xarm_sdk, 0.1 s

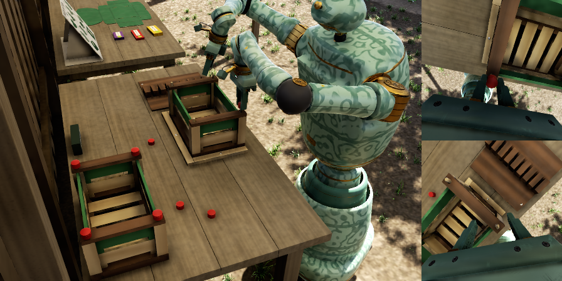R 450 -332 187, 23 -15 -96, -55 -83 0, 66. L 425 -56 175, 0 0 -100, 1 -100 0, 23. Base. Camera 918 1012 869, -27 -76 -59, -94 34 0
right.set_servo_cartesian([449.6, -332.2, 186.7, -179.8, -16.2, -33.6])
right.set_gripper_position(509)
left.set_servo_cartesian([425.3, -56.0, 174.9, 180.0, 0.0, 0.4])
left.set_gripper_position(175)
base.move(0.0, 0.0, 0.0)

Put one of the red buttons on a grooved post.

right.set_servo_cartesian([449.7, -332.0, 186.8, -179.8, -16.2, -33.6])
left.set_servo_cartesian([425.0, -55.8, 168.3, 180.0, 0.0, 0.4])
left.set_gripper_position(0)
base.move(0.0, 0.1, 0.0)
